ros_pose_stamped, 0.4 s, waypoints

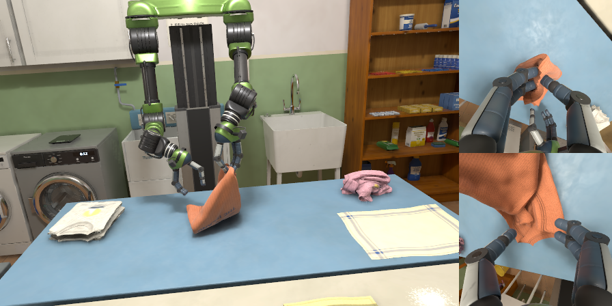R 558 -67 964, 28 36 -89, -16 -90 -41, 61, tips 0 -40 146, 12 38 146, -12 39 147. L 713 59 1082, 15 -1 -99, 44 -89 7, 2, tips 0 15 144, 12 -3 147, -12 -4 145. Base. Camera 1710 -66 1458, -94 12 -31, 14 99 -6
right_pose: {position: {x: 0.5580, y: -0.0673, z: 0.9645}, orientation: {x: -0.967, y: 0.107, z: -0.121, w: 0.197}}
right_gripper: {position: 0.0611}
right_thumb: {thumb_x: 0.0000, thumb_y: -0.0397, thumb_z: 0.1455}
right_index: {index_x: 0.0115, index_y: 0.0385, index_z: 0.1463}
right_middle: {middle_x: -0.0115, middle_y: 0.0386, middle_z: 0.1467}
left_pose: {position: {x: 0.7132, y: 0.0589, z: 1.0817}, orientation: {x: 0.971, y: 0.228, z: 0.072, w: 0.020}}
left_gripper: {position: 0.0018}
left_thumb: {thumb_x: 0.0000, thumb_y: 0.0151, thumb_z: 0.1443}
left_index: {index_x: 0.0115, index_y: -0.0031, index_z: 0.1474}
left_middle: {middle_x: -0.0115, middle_y: -0.0044, middle_z: 0.1453}
base: {forward: 0.0000, left: 0.0000, turn_left: 0.000}

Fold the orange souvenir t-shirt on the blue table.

right_pose: {position: {x: 0.5443, y: -0.0219, z: 0.9666}, orientation: {x: -0.962, y: 0.173, z: -0.145, w: 0.154}}
right_gripper: {position: 0.0618}
right_thumb: {thumb_x: 0.0000, thumb_y: -0.0400, thumb_z: 0.1456}
right_index: {index_x: 0.0115, index_y: 0.0389, index_z: 0.1463}
right_middle: {middle_x: -0.0115, middle_y: 0.0390, middle_z: 0.1467}
left_pose: {position: {x: 0.7134, y: 0.0589, z: 1.0817}, orientation: {x: 0.971, y: 0.228, z: 0.072, w: 0.020}}
left_gripper: {position: 0.0000}
left_thumb: {thumb_x: 0.0000, thumb_y: -0.0099, thumb_z: 0.1310}
left_index: {index_x: 0.0115, index_y: 0.0204, index_z: 0.1338}
left_middle: {middle_x: -0.0115, middle_y: 0.0134, middle_z: 0.1357}
